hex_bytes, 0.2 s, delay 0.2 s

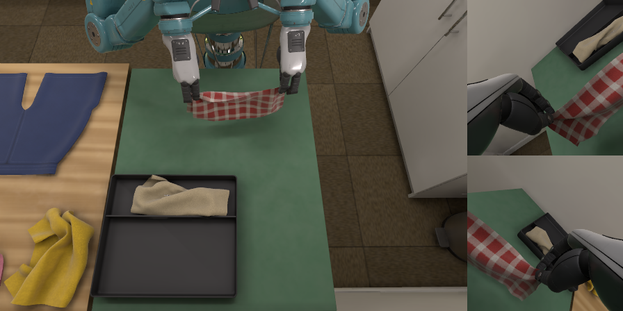R -89 538 380, 0 100 -2, 11 -2 -99, 0, tips 16 44 122, 20 56 125, 4 53 124. L 123 539 403, 0 100 -2, -11 2 99, 0, tips 14 -47 122, 21 -57 126, 4 -54 124. Base. Camera 699, 1 93 38, 100 -1 0

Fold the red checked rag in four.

80779188A800800800FFF80080080080080080080080080080A876888800800800FFF800800800800800800800800800800800800
